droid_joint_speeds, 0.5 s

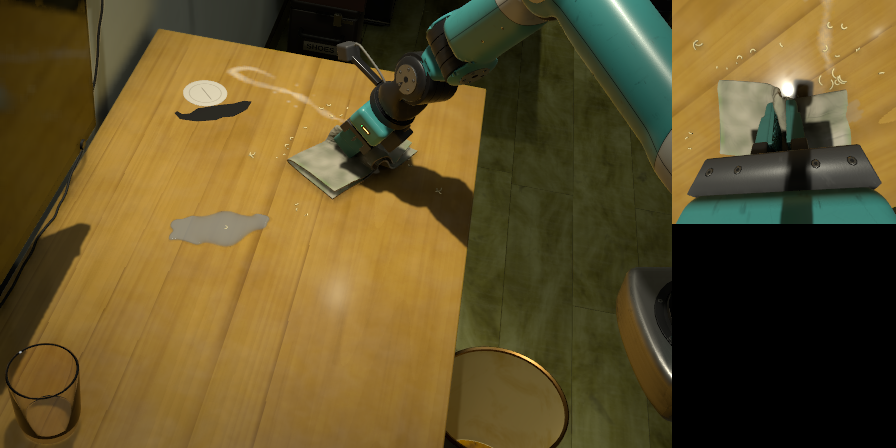R joints 66 66 85 -14 0 156, 531 -628 25, 41 -33 -85, -62 -78 1, 10. Torso joints 663. Camera 729 520 932, -12 -73 -68, -99 7 10

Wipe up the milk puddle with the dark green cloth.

[-0.17, -0.05, 0.12, -0.01, -0.05, -0.03, 0.94, 0.000]
